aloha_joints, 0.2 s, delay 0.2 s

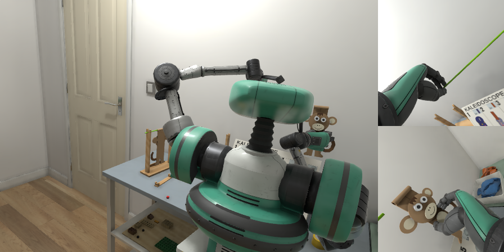R joints 48 6 -38 125 -46 -99 123, 554 -111 400, 98 16 -9, 17 -99 1, 39, tips 13 19 124, 23 72 125, 6 75 125, -11 43 56, -22 42 51. L joints -8 139 57 109 83 -69 63, 527 157 519, 46 17 -87, -89 -1 -47, 0, tips 15 -39 125, 24 -55 125, 6 -52 125, -10 -43 55, -22 -42 51. Torso joints 208. Base. Camera -611 -165 677, 83 49 -27, 53 -85 8
[-0.135, 2.426, 1.000, 1.904, 1.448, -1.208, 1.105, 0.00, 0.015, -0.039, 0.125, 0.024, -0.055, 0.125, 0.006, -0.052, 0.125, -0.010, -0.043, 0.055, -0.022, -0.042, 0.051, 0.846, 0.107, -0.669, 2.183, -0.805, -1.730, 2.141, 0.40, 0.013, 0.019, 0.124, 0.023, 0.072, 0.125, 0.006, 0.075, 0.125, -0.011, 0.043, 0.056, -0.022, 0.042, 0.051, 0.208, 0.000, 0.000, 0.000]

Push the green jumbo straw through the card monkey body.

[-0.158, 2.416, 1.006, 1.927, 1.436, -1.156, 1.146, 0.00, 0.015, -0.050, 0.121, 0.023, -0.051, 0.123, 0.006, -0.046, 0.122, -0.010, -0.042, 0.056, -0.022, -0.042, 0.051, 0.846, 0.107, -0.669, 2.183, -0.805, -1.731, 2.141, 0.25, 0.017, 0.041, 0.119, 0.022, 0.062, 0.123, 0.006, 0.064, 0.122, -0.011, 0.043, 0.056, -0.022, 0.042, 0.051, 0.208, 0.000, 0.000, 0.000]
